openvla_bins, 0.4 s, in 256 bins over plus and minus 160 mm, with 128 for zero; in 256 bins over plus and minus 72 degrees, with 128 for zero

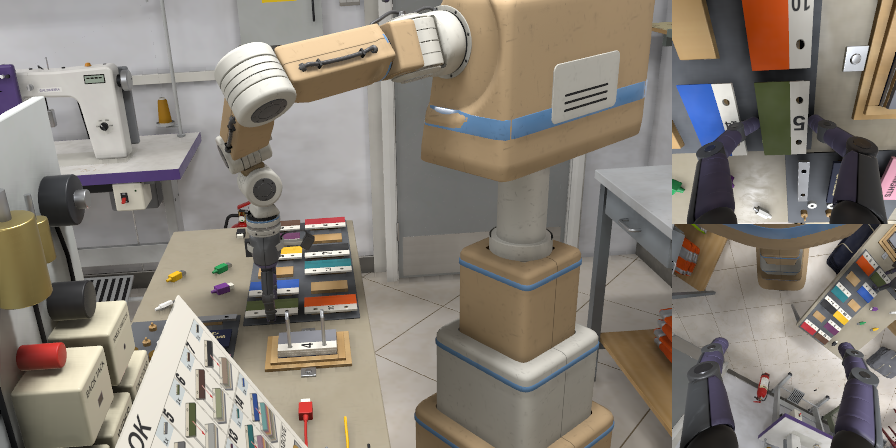R 159 -481 1411, 6 93 37, -79 27 -55, 126, tips 0 -74 146, 0 74 147. L -118 149 1253, 6 92 38, 4 38 -93, 56, tips 0 36 146, 0 -36 146. Base. Camera 623, -6 -92 -38

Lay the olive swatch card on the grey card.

128 128 128 128 128 128 255 128 128 128 128 128 128 127 123 126 128 128 128 72 128 117 126 128 145 124 128 128 128
